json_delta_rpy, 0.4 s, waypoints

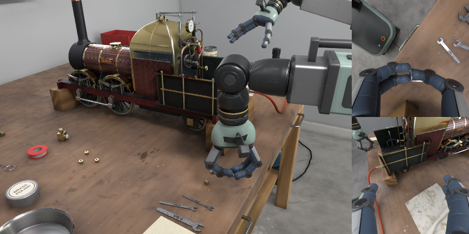R 643 -267 232, 30 75 -59, 93 -36 2, 126, tips 0 -75 146, 12 74 147, -12 74 147. L 487 247 42, -2 -6 -100, 83 56 -5, 1, tips 0 11 129, 12 -8 130, -12 -7 130. Camera 297 777 463, 48 -76 -44, -86 -52 -4

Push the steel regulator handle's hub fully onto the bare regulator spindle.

{"right": {"position": {"x": 0.1, "y": 0.1, "z": 0.0}}, "left": {"position": {"x": 31.5, "y": -10.0, "z": 9.4}, "rotation": {"roll": -13.8, "pitch": 7.5, "yaw": 22.5}, "grip": 0.00, "thumb": {"thumb_x": 0.0, "thumb_y": -5.2, "thumb_z": -3.2}, "index": {"index_x": 0.0, "index_y": 4.1, "index_z": -2.4}, "middle": {"middle_x": 0.0, "middle_y": 3.8, "middle_z": -2.0}}}
